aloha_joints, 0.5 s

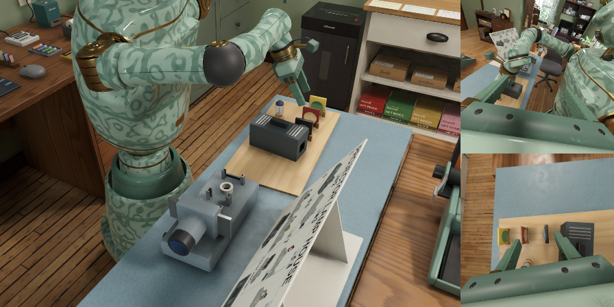R joints 115 6 -95 98 -138 100 59, 532 52 141, 45 4 -89, 7 -100 -1, 66. L joints 22 108 7 125 -17 68 -92, 368 194 356, -1 -95 -30, -100 0 3, 110. Torso joints 216. Base. Camera 724 -978 737, -30 73 -62, 93 36 -1
[0.389, 1.883, 0.130, 2.186, -0.305, 1.179, -1.601, 1.00, 2.003, 0.101, -1.665, 1.706, -2.403, 1.744, 1.031, 0.60, 0.216, 0.000, 0.000, 0.000]

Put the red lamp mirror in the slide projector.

[0.390, 1.882, 0.129, 2.186, -0.306, 1.180, -1.601, 1.00, 2.002, 0.102, -1.664, 1.706, -2.402, 1.743, 1.030, 0.60, 0.216, -0.008, 0.040, -0.044]
